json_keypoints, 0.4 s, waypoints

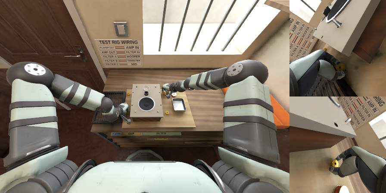R 583 -155 25, 1 0 -100, 86 51 1, 11, tips 13 23 104, 13 55 105, 6 38 53, -9 37 47. L 414 129 25, 0 2 -100, -97 25 1, 10, tips 12 -23 104, 13 -54 105, 5 -37 53, -9 -37 47. Base. Head 0 55. Camera 126 0 637, 57 0 -82, 0 -100 0
{"right": {"points": [581.8, -155.5, 145.0, 569.5, -162.8, 24.8, 595.9, -147.3, 25.1], "thumb": [13.2, 23.5, 104.5], "index": [13.0, 55.3, 104.9], "middle": [5.6, 38.0, 52.9], "ring": [-9.1, 36.5, 47.0]}, "left": {"points": [414.4, 127.3, 144.6, 399.1, 132.9, 24.7, 428.6, 125.4, 24.5], "thumb": [11.8, -22.8, 104.1], "index": [12.6, -54.3, 105.1], "middle": [5.4, -37.4, 52.7], "ring": [-8.5, -36.6, 47.0]}, "base": [0.0, 0.0, 0.000], "head": [0.002, 0.960]}

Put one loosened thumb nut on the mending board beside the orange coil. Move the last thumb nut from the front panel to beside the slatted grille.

{"right": {"points": [581.8, -155.3, 145.0, 568.1, -163.3, 25.0, 596.3, -146.7, 25.1], "thumb": [13.1, 22.3, 104.5], "index": [13.1, 56.3, 104.9], "middle": [5.6, 38.1, 52.8], "ring": [-9.1, 36.6, 47.0]}, "left": {"points": [415.0, 127.4, 144.8, 398.1, 133.2, 25.0, 429.7, 125.2, 24.6], "thumb": [11.9, -21.7, 104.1], "index": [12.6, -55.5, 105.1], "middle": [5.4, -37.5, 52.7], "ring": [-8.5, -35.7, 47.0]}, "base": [-0.3, 0.2, 0.000]}
